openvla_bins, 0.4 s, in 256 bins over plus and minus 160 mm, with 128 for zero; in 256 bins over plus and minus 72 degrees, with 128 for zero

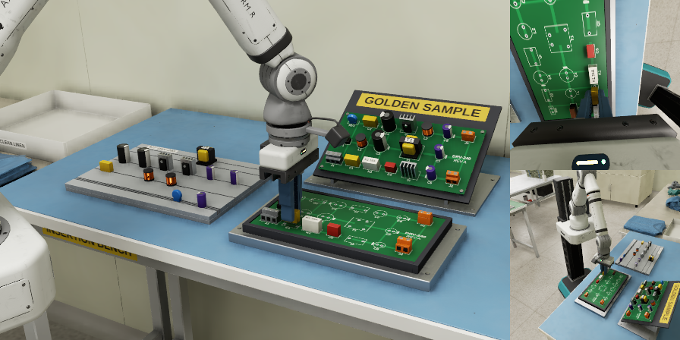R 58 66 1114, 4 92 39, -52 35 -78, 11. Base. Camera 553, -5 -92 -39

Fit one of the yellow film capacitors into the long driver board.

128 130 128 128 128 128 1 128 128 128
